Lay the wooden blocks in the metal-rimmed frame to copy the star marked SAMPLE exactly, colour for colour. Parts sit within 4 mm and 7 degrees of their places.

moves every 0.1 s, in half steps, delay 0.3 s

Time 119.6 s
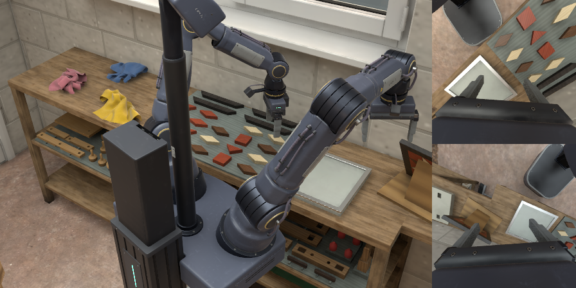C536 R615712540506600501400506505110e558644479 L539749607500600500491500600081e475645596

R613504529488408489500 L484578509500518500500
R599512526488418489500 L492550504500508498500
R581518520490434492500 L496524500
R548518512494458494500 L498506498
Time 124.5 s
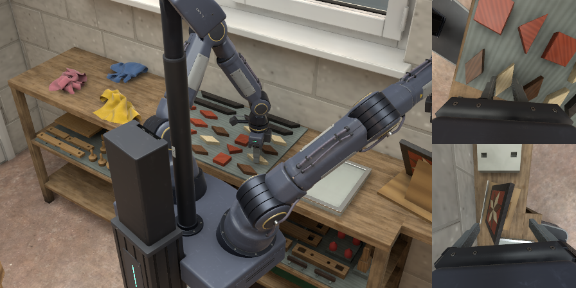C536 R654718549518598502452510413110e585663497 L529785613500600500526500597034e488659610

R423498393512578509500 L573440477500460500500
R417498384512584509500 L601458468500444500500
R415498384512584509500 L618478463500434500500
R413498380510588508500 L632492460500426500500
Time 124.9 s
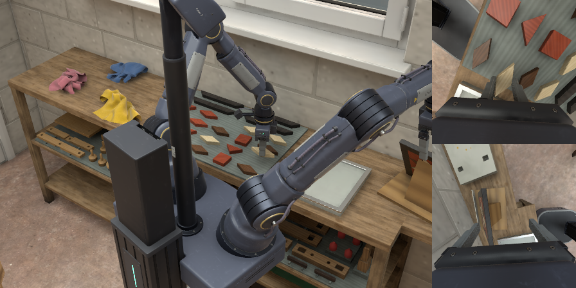C536 R644718534515599501423513438110e576655486 L536775612500600500513500599034e486655607

R415498382508586508500 L630496460502426500500
R415496382508586508500 L630500460502426498500
R415496384506586508500 L624502463500430498500
R413496382506588510500 L610506467500436498500
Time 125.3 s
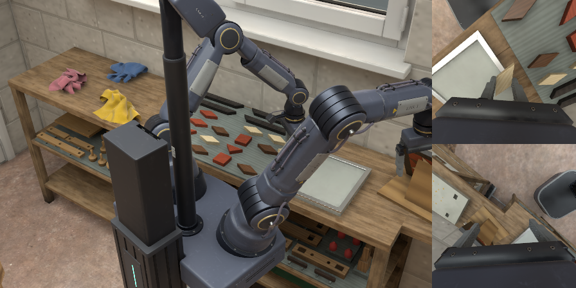C536 R626718510511599501401511496110e556644472 L561770604499600500465500594034e500658598

R413498384504586510500 L589510474500448498500
R415498382502586508500e414490506 L557512484500468498500
R417498388502582508500 L528512493500484498500
R426496399500574506500
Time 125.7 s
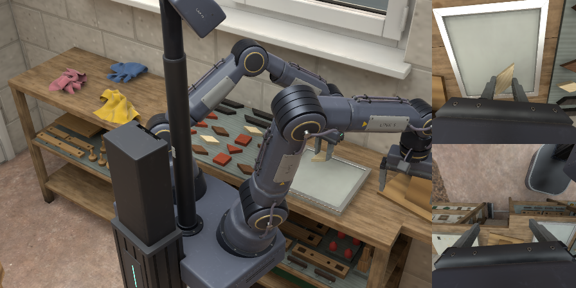C536 R609718485506600501417504555110e535639465 L586771596499600500426499567034e518670587

R441496419500560506500 L500502500
R460498446500540504500
R479498473500518502500
R490498490498506502500
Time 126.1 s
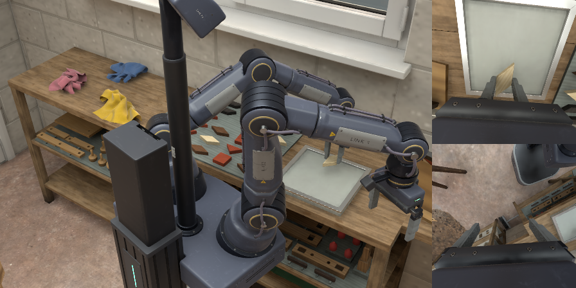C536 R594718464502600500459500591110e518638467 L592773595500600500419500558034e524677584

hold
hold
hold
hold
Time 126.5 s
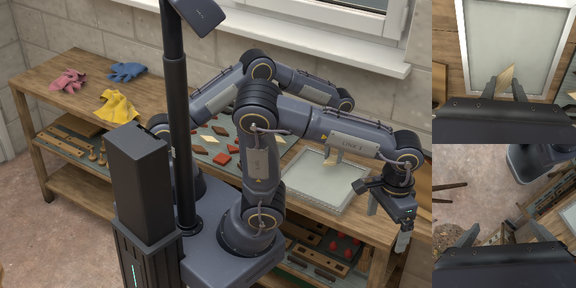C536 R590718458500600500472500596110e515637469 L592774595500600500419500558034e524677584

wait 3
L500510502
L504524502
L502534502500498500500
L500534500
L496530498
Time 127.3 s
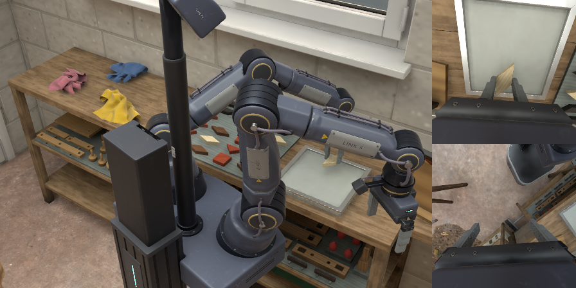C536 R590718458499600500472500596110e515637469 L592774595500600500419500558034e524677584

L496522496
L496514496
L498508496
hold
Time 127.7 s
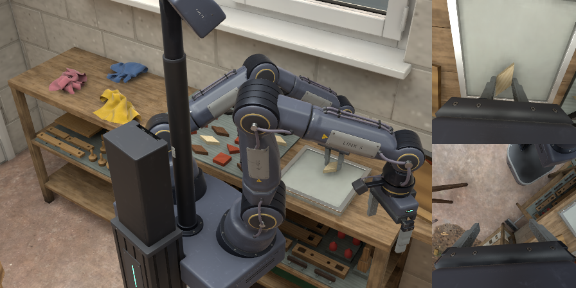C536 R590718458499600500472500596110e515637469 L592781595500600500418500558034e526682584

L496500498500500500510
L496500498500500500506
hold
hold
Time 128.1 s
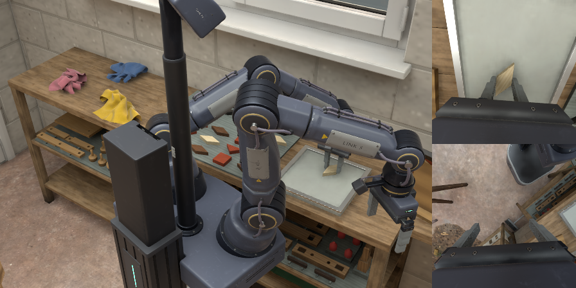C536 R590718458499600500472500596110e515637469 L592783594500600500418500558034e527683584

hold
hold
L498494502
L498490502500502500500
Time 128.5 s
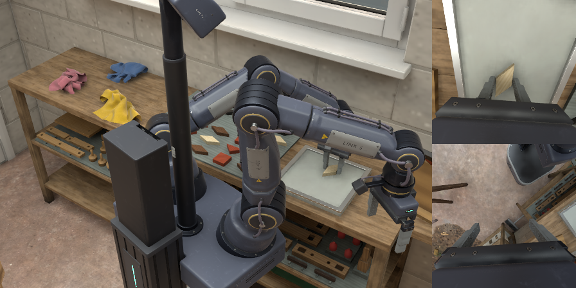C536 R590718458499600500472500596110e515637469 L592784594500600500418500558040e527683583

L492476504500504500500
L482466509500510500506
L459460524500526500500
L434462539500542500500
L407470556500558500500
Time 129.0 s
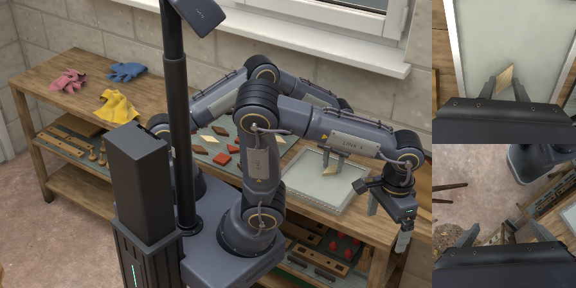C536 R590718458499600500472500596110e515637469 L592782594500600500419500559040e526681584

L391482565498568500500
L383492571498574500500
L381496573500576500500
L381500571500576500500
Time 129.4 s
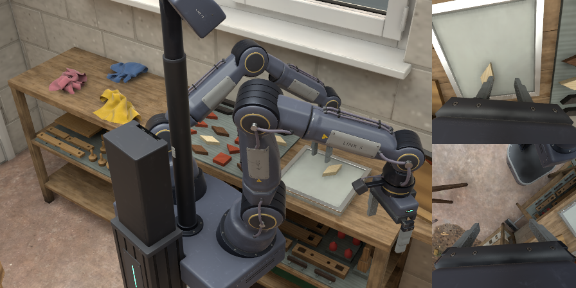C536 R590718458499600500472500596110e515637469 L579774602500600500438500579046e516670591

L383502569500574500500
L397508562500566500500
L418512550500554500500
L447514532500534502500
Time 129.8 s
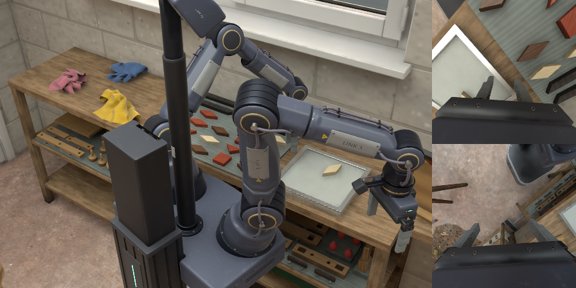C536 R590718458499600500472500596110e516637469 L555774616500600500487500599046e499662605

L471512515500518502500
L490508504
L496504502
hold
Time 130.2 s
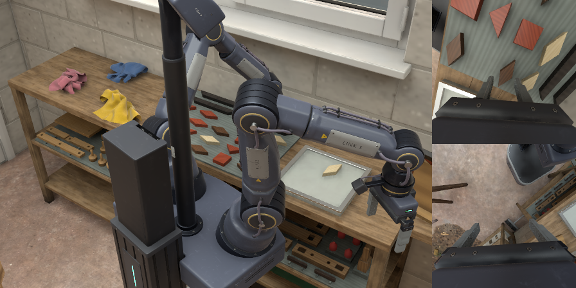C536 R590717458499600500472500596110e515637469 L538776627500600499526500597046e486660613

L498500500
hold
hold
hold
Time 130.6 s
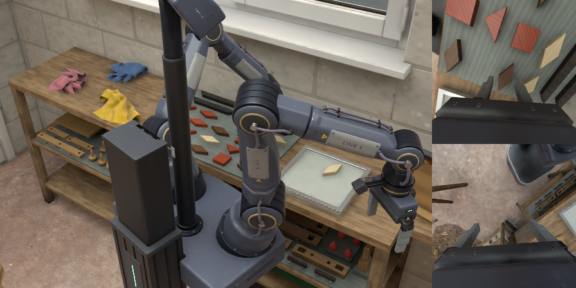C536 R590718458499600500472500596110e515637469 L537777628500600499528501596046e486661614

L502510500
L504520500500502498500
L504528502
L504530502
L502524500
L500514498
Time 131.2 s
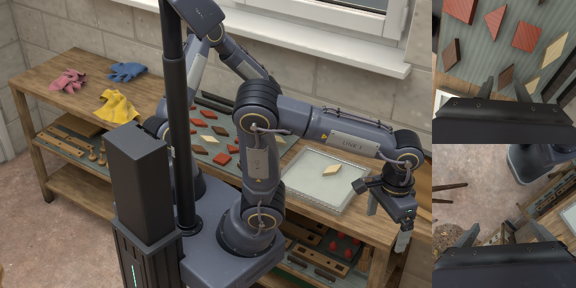C536 R590718458499600500472500596110e515637469 L538780628500600499529501596046e487662615

hold
hold
hold
L498498500502500500483
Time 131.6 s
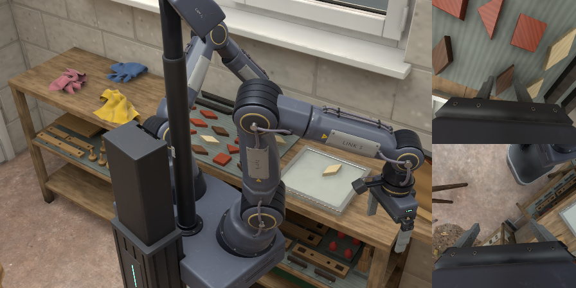C536 R590718458499600500472500596110e515637469 L538785628500600499529500596046e490665616

hold
L498498500500500500500
hold
hold
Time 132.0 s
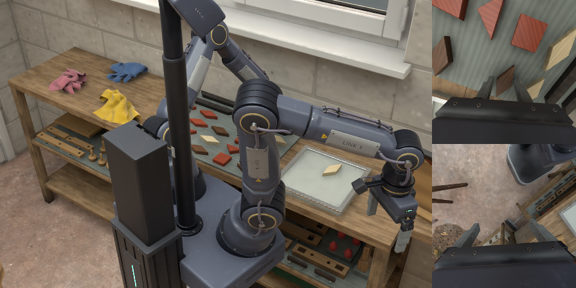C536 R590718458499600500472500596110e515637469 L538785628500600500529500596046e490665616

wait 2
L500500498500500500493
L500500498500500500504
hold
L498500500
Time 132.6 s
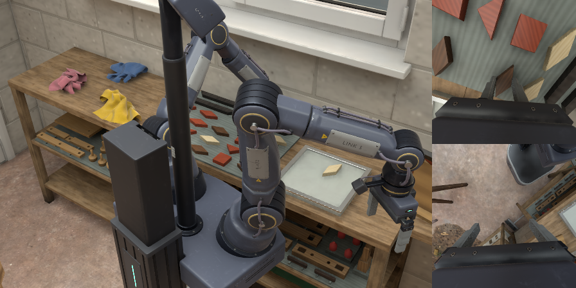C536 R590718458499600500472500596110e515637469 L538785628500600500529500596034e490665616

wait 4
L498496500
L498490500
L504476496500504500500
L515462489500512500500
L541456474500530500500
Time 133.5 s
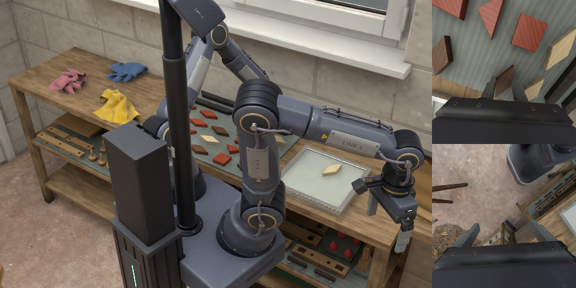C536 R590718458499600500472500596110e515637469 L538784628500600500529500596034e490665616

L568458459500548500500
L597470442500568500500
L611484435500578500500
L619494427500584500500
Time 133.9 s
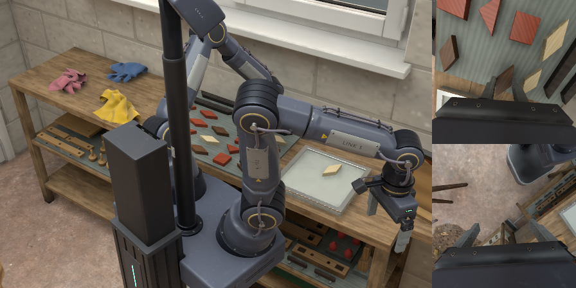C536 R590717458499600500472500596110e515637469 L542778626500600500538500592034e489663614

L617498429500582498500
L601506438500572498500
L582510450500560498500
L551512468500538498500
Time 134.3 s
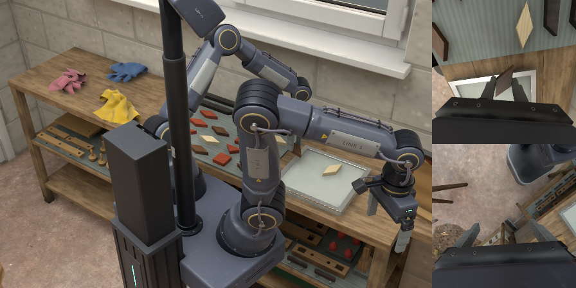C536 R590718458499600500472500596110e515637469 L565774612499600500581501559034e501670611

L527510483500520498500
L508508494
hold
L498500500500500500500
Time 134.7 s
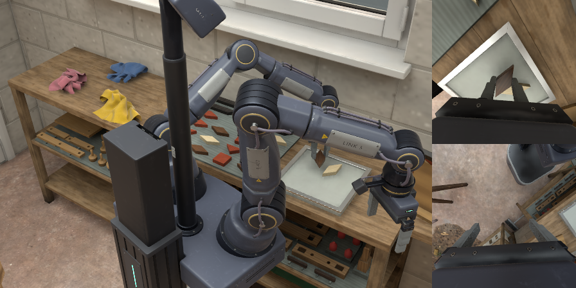C536 R590718458499600500472500596110e515637469 L583776602499600500598501520034e514680607

hold
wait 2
L498504500
L500512500
L500518502
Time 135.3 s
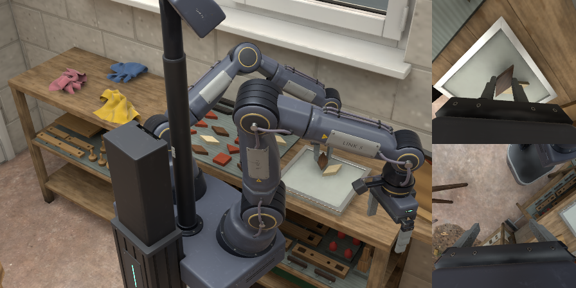C536 R590718458499600500472500596110e515637469 L584777601500600500599500516034e515681606

L498520500
L498516498
L500512496
L502508496
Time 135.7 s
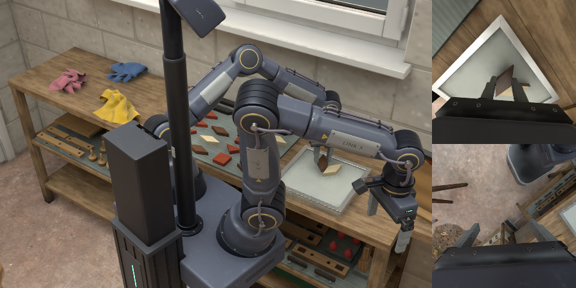C536 R590718458499600500472500596110e515637469 L584780601499600500599501516034e516683606

L500504496
hold
L498500498500502498510
L498500500500502500506
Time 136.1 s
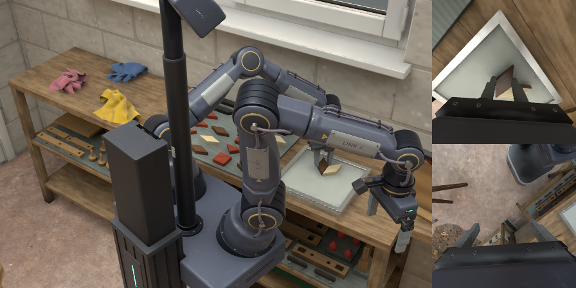C536 R590718458499600500472500596110e515637469 L585783600499600500599501516034e517685606

L498500500500500500500
hold
hold
hold
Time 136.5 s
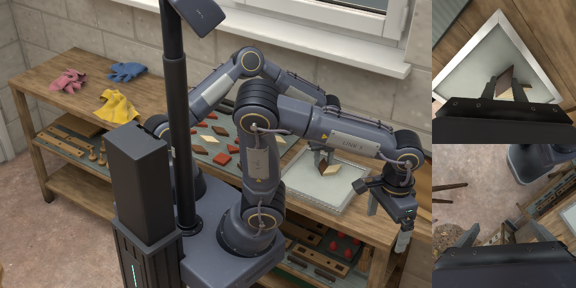C536 R590718458499600500472500596110e515637469 L585783600500600500599500516034e517685606

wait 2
L498494500
L498490500
L494478506500496500500
L483468515500490500506
